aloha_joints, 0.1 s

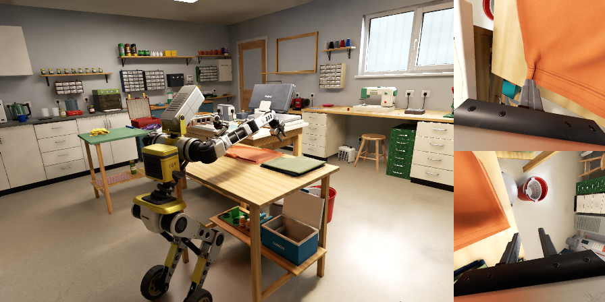R joints 108 19 -120 33 -77 59 -64, 733 -301 123, 58 -14 -80, 79 -16 60, 37. L joints 103 15 -110 40 106 -64 -80, 697 166 67, 42 -10 -90, -87 21 -44, 0. Torso joints 234. Base. Camera -891 -1073 549, 76 59 -27, 60 -80 -5
[1.803, 0.262, -1.917, 0.697, 1.855, -1.120, -1.394, 0.00, 1.890, 0.330, -2.092, 0.570, -1.348, 1.032, -1.118, 0.34, 0.234, 0.000, 0.000, 0.000]

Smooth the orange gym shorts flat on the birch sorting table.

[1.771, 0.242, -1.911, 0.656, 1.853, -1.129, -1.419, 0.00, 1.891, 0.330, -2.093, 0.571, -1.349, 1.032, -1.118, 0.34, 0.235, 0.000, 0.000, 0.000]
